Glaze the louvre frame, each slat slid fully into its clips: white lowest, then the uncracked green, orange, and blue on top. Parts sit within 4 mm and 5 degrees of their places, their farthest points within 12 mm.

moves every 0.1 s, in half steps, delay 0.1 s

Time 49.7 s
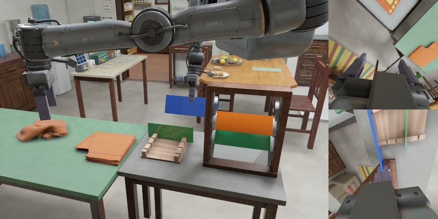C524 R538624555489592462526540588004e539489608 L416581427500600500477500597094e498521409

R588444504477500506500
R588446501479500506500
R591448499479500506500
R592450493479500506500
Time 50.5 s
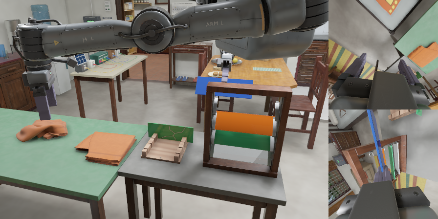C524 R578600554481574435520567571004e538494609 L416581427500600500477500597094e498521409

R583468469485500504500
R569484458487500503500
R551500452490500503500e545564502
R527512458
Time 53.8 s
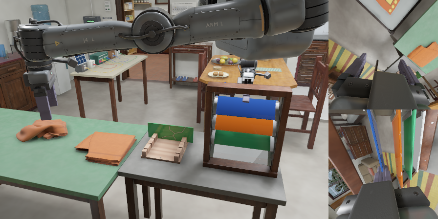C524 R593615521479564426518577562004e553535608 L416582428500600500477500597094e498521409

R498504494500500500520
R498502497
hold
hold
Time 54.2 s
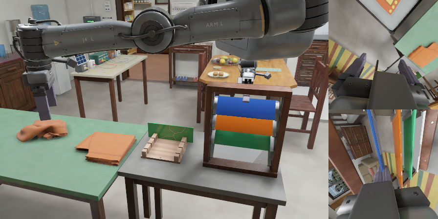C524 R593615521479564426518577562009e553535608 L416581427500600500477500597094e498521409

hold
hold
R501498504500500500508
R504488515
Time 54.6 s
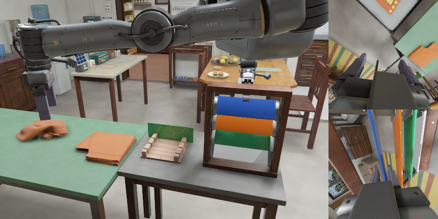C524 R593615520479564426518577562031e553535608 L416581427500600500477500597094e498521409

R508476527
R513464541
R516454552
R517452556
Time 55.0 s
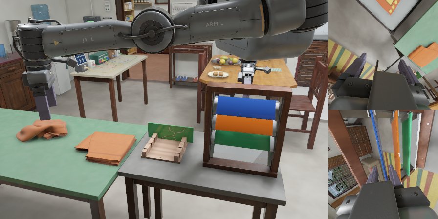C524 R595608527479564426518577562032e551530609 L416581427500600500477500597094e498521409

R517454553
R514464540
R510476528
R504488515
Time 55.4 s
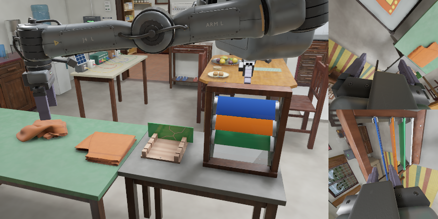C524 R598600538479564426518577562032e548522610 L416581427500600500477500597094e498521409

hold
hold
hold
hold
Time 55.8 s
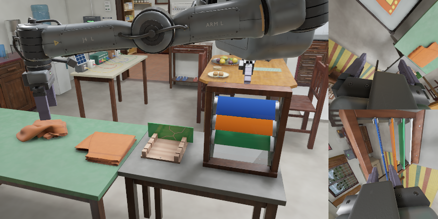C524 R598599539479564426518577562032e548521611 L416581427500600500477500597094e498521409

hold
hold
hold
hold
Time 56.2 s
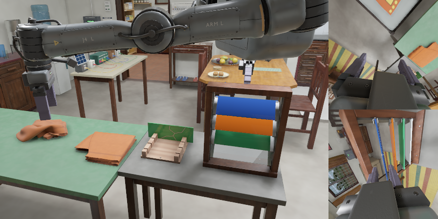C524 R598599539479564426518577562032e548521611 L416581427500600500477500597094e498521409

done
